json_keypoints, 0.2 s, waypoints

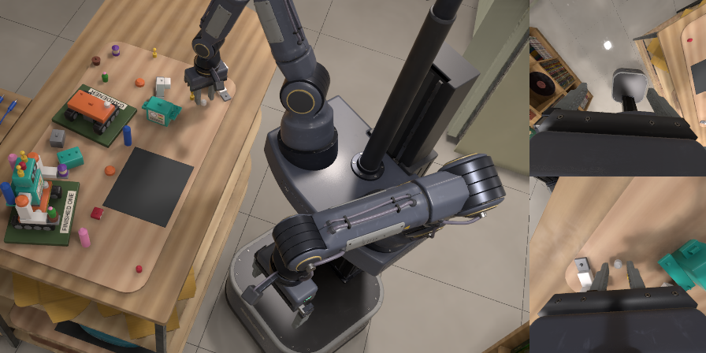R 167 -466 887, 0 0 -100, 99 -14 0, 32. L 475 198 1190, 0 0 -100, 0 -100 0, 110. Base. Camera 860 433 2237, -42 -36 -83, -79 60 13
{"right": {"points": [166.8, -466.5, 1007.4, 141.1, -462.6, 887.4, 193.0, -469.8, 887.5]}, "left": {"points": [475.2, 198.3, 1310.0, 474.9, 133.4, 1190.0, 474.9, 263.4, 1190.1]}, "base": [0.0, 0.0, 0.000]}

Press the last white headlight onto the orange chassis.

{"right": {"points": [167.1, -466.2, 996.7, 141.5, -462.4, 876.6, 193.3, -469.6, 876.8]}, "left": {"points": [474.8, 198.3, 1310.1, 474.7, 133.3, 1190.1, 474.7, 263.3, 1190.1]}}
